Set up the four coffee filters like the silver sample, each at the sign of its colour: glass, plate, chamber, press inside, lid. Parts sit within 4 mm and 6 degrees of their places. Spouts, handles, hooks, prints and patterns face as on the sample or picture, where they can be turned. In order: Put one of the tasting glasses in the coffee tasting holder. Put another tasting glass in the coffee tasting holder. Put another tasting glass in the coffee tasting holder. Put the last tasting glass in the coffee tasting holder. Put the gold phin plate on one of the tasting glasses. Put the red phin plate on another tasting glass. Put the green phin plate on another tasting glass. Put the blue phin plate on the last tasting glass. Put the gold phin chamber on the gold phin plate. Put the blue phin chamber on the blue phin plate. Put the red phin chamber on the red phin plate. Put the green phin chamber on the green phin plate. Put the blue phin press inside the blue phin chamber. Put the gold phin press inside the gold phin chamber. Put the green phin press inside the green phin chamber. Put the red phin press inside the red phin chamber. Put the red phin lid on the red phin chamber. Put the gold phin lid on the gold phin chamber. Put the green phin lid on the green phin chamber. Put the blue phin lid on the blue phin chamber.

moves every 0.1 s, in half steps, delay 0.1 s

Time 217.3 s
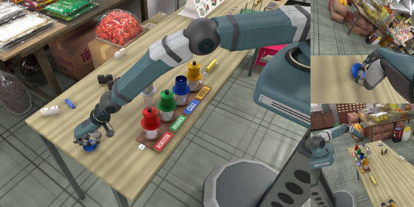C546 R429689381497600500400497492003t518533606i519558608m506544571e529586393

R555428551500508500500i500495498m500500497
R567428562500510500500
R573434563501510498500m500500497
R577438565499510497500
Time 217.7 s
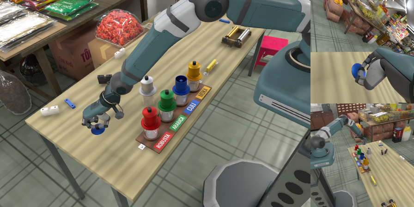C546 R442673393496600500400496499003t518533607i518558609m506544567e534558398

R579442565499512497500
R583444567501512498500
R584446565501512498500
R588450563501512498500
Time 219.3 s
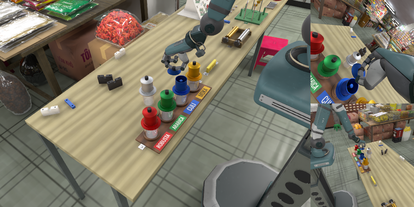C546 R517647437497600501408496540003t518533607i518558609m506544565e575513416

R529542514
R510526507
R502510504
hold
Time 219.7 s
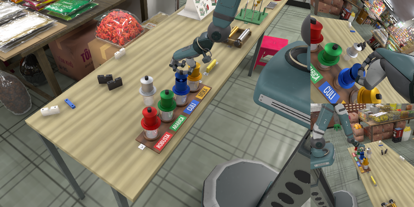C546 R521653438497600501409497542003t518533607i518558609m506544565e571516419

hold
R500506500
R501512498t499502499i501495497m500501499
R501518498
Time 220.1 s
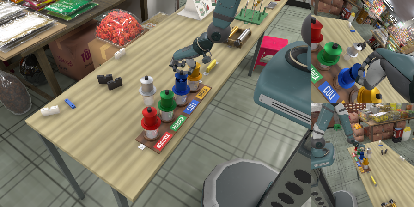C546 R521654438497600501409497542003t518533607i518558609m506544565e570517420

R500520500
R500520500
R500514500
hold
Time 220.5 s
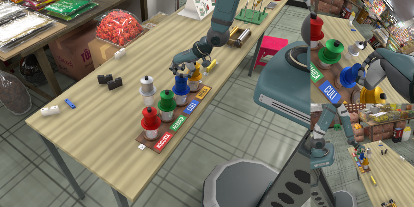C546 R521658438497600501409497542003t517533607i518558608m506545564e566520422

R500502500
hold
hold
hold
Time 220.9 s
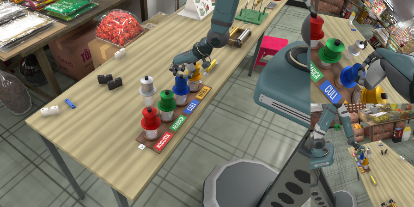C546 R521658438497600501409497542003t517533607i518558608m506545564e566520422

Ri501496498
Rt500501499i500499499
Rt500499500i500501500
Rt500496502i500503500
Rt500494501i500505500
Rt499484500i498518499m500499504
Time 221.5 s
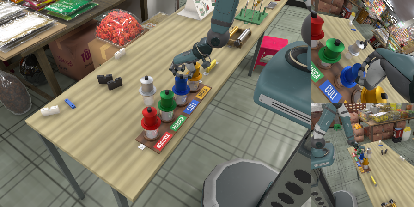C546 R521658438497600501409497542007t517531608i518560608m506545564e566520422

Rt497481507i497524507m500500506
Rt497487507i497519508m500500506
Rt499492505m500500505
Rt500496502m500499504
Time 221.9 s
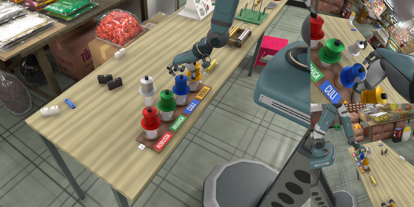C546 R521658438497600501409497542036t515513614i515584616m506544570e566520422

hold
hold
Rm500500501
R500496500
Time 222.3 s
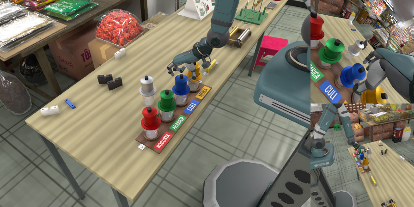C546 R521658438497600501409497542039t515509615i515585616m506543574e566520422

R500492500
R500480500
R500468500
R500454500
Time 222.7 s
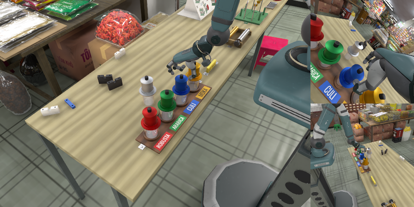C546 R521654438497600501409497542039t515509615i515585616m506543574e569517420

R503440499
R501422498
R500412500
R500424500
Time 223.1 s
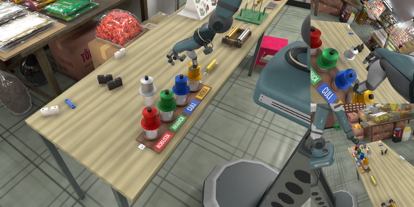C546 R521640438497600501409497542040t515509615i515585616m506543574e584508413

R500446500
R500474500
hold
R500500500
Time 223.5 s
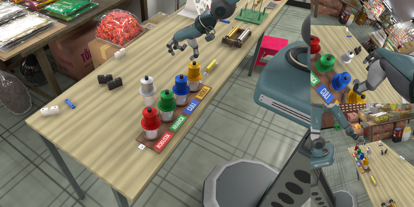C546 R521632438497600501409497542040t515509615i515585616m506543574e591505410

hold
hold
hold
hold
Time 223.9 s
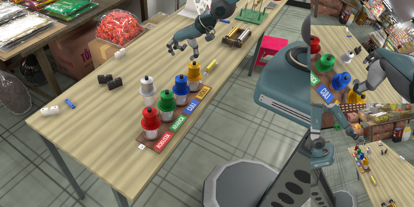C546 R521632438497600501409497542040t515509615i515585616m506543574e591505410

hold
hold
hold
